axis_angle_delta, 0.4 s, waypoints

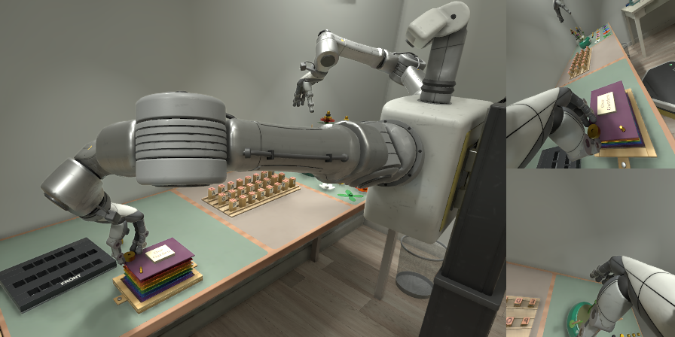R 602 -303 318, 0 0 -100, 87 -49 0, 104, tips 9 -10 133, 25 112 135, 7 113 135, -11 113 131. L 476 527 94, -1 1 -100, -35 94 1, 30, tips 15 -27 134, 25 -74 135, 7 -74 135, -11 -43 71. Base. Camera -161 834 569, 62 -70 -36, -73 -68 5

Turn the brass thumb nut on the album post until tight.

right position: 0.1 0.0 0.0; rotation: 0.95 -0.31 -0.03 0.1
left position: 0.0 -0.1 0.1; rotation: -0.01 -0.03 1.00 26.9; gripper: 3.0; thumb: -0.1 0.0 0.0; ring: 0.0 0.0 0.0
base: 0.0 0.0 0.0
